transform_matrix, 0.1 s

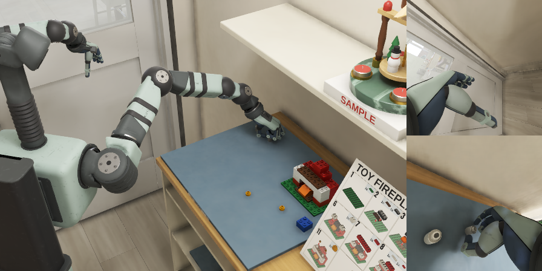R 524 -553 20, 0 0 -100, 0 -100 0, 16, tips 14 19 91, 14 59 92, 5 36 63, -8 34 56. L 516 59 234, 0 0 -100, -100 0 0, 81, tips 13 10 103, 18 -89 104, 3 -89 105, -11 -90 102. Base. Camera -806 -761 1063, 75 25 -61, 28 -96 -5
right matrix: 1.000 0.001 -0.001 0.524 0.001 -1.000 -0.002 -0.553 -0.001 0.002 -1.000 0.020; gripper: 0.016; thumb: 0.014 0.019 0.091; index: 0.014 0.059 0.092; middle: 0.005 0.036 0.063; ring: -0.008 0.034 0.056
left matrix: 0.000 -1.000 -0.002 0.516 -1.000 0.000 0.002 0.059 -0.002 0.002 -1.000 0.234; gripper: 0.081; thumb: 0.013 0.010 0.103; index: 0.018 -0.089 0.104; middle: 0.003 -0.089 0.105; ring: -0.011 -0.090 0.102
base: 0.000 0.000 0.000

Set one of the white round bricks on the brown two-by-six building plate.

right matrix: 1.000 0.002 -0.001 0.524 0.002 -1.000 -0.002 -0.553 -0.001 0.002 -1.000 0.020; gripper: 0.013; thumb: 0.014 0.022 0.091; index: 0.014 0.056 0.092; middle: 0.005 0.037 0.063
left matrix: 0.000 -1.000 -0.003 0.516 -1.000 0.000 0.003 0.059 -0.003 0.003 -1.000 0.234
